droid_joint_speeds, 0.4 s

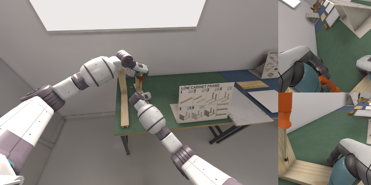R joints 34 5 -39 86 -26 -84 116, 752 -13 820, 50 21 -84, 38 -93 -1, 34, tips 22 20 153, 22 94 154, 9 55 79. L joints 72 32 -65 92 -118 55 153, 788 13 1037, 38 8 -92, -28 96 -4, 11, tips 23 -43 152, 35 -76 155, 8 -73 153. Torso joints 556. Base. Head 2 46. Camera 125 3 1538, 70 3 -72, 4 -100 0

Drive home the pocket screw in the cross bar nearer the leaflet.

[0.00, 0.00, 0.00, 0.00, 0.00, 0.00, 0.00, 0.84, 0.000, 0.000, 0.000, 0.000, 0.000, 0.000, 0.000, 0.000, 0.000, 0.00, -0.02, 0.00, -0.02, -0.01, -0.01, 0.00, 1.00, 0.000, 0.000, 0.000, 0.000, 0.000, 0.000, 0.000, 0.000, 0.000, 0.000, 0.000, 0.000, 0.000, 0.00, 0.00]
